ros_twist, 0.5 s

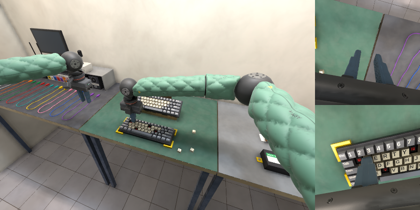R 688 244 47, 0 0 -100, -17 -99 0, 0. L 690 501 153, 0 0 -100, 17 99 0, 28. Camera 149 21 578, 79 13 -60, 16 -99 0

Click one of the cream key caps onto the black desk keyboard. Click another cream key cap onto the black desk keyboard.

right_twist: {linear: {x: -0.002, y: 0.000, z: -0.020}, angular: {x: 0.00, y: 0.00, z: 0.00}}
right_gripper: {position: 0.000}
left_twist: {linear: {x: -0.001, y: -0.001, z: 0.001}, angular: {x: 0.00, y: 0.00, z: 0.00}}
left_gripper: {position: 0.028}
